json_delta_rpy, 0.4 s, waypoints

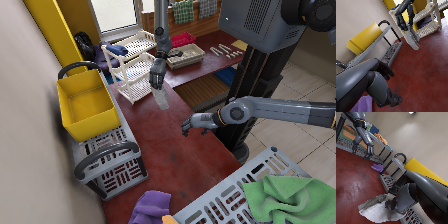R 416 -157 200, 23 23 -95, 67 67 33, 7, tips 17 28 124, 24 51 125, 6 51 125, -13 47 121. L 388 134 158, 10 -9 -99, -74 66 -14, 52, tips 17 -12 124, 27 -81 125, 6 -81 124, -16 -81 121. Base. Camera 666 444 743, -29 -59 -75, -88 47 -3

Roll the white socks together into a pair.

{"right": {"position": {"x": -2.7, "y": -7.0, "z": -10.6}, "rotation": {"roll": -3.4, "pitch": 3.7, "yaw": 15.7}, "grip": 0.00, "thumb": {"thumb_x": 1.0, "thumb_y": 15.5, "thumb_z": -3.7}, "index": {"index_x": -0.8, "index_y": -7.6, "index_z": -3.0}, "middle": {"middle_x": 0.0, "middle_y": -4.2, "middle_z": -2.5}, "ring": {"ring_x": 0.4, "ring_y": -0.2, "ring_z": -0.1}}, "left": {"position": {"x": -9.4, "y": 3.2, "z": -1.1}, "rotation": {"roll": -0.4, "pitch": -0.6, "yaw": 2.1}, "thumb": {"thumb_x": -0.1, "thumb_y": -0.2, "thumb_z": 0.0}, "index": {"index_x": 0.0, "index_y": 0.3, "index_z": -0.1}, "middle": {"middle_x": 0.0, "middle_y": -0.6, "middle_z": 0.0}, "ring": {"ring_x": -0.3, "ring_y": 0.0, "ring_z": 0.0}}}
